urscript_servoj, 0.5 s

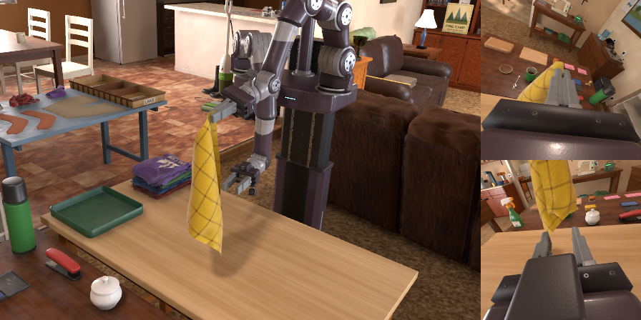R joints -50 82 47 58 41 -90 4, 448 50 1007, 98 16 -8, 16 -99 0, 38. L joints -11 17 42 98 2 -51 -167, 606 92 1305, 95 -16 -29, -9 -97 23, 2. Torso joints 981. Base. Camera 1546 858 1711, -75 -53 -40, -60 80 5
servoj([-0.8805, 1.4371, 0.8131, 1.0047, 0.7188, -1.5751, 0.0713]) # right
rq_move(153) # right
servoj([-0.1874, 0.3038, 0.7355, 1.7032, 0.0294, -0.8833, -2.9069]) # left
rq_move(250) # left
set_torso([0.981])
set_base([0.000, 0.000, 0.0000])

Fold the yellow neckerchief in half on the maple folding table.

servoj([-0.8790, 1.4377, 0.8102, 1.0028, 0.7172, -1.5717, 0.0684]) # right
servoj([-0.1732, 0.3063, 0.7319, 1.6991, -0.0104, -0.8742, -2.8937]) # left
rq_move(255) # left
